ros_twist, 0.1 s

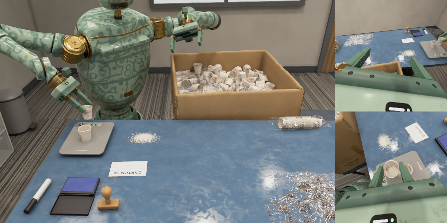R 399 -355 142, 59 40 -70, 57 -82 0, 42. L 496 93 297, 64 -68 -37, -77 -57 -29, 110. Camera 1376 -778 691, -66 57 -50, 67 75 -3

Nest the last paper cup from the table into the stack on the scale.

right_twist: {linear: {x: -0.045, y: -0.038, z: -0.002}, angular: {x: 0.00, y: 0.00, z: 0.00}}
right_gripper: {position: 0.042}
left_twist: {linear: {x: 0.000, y: 0.001, z: 0.000}, angular: {x: 0.00, y: 0.00, z: 0.00}}
left_gripper: {position: 0.110}
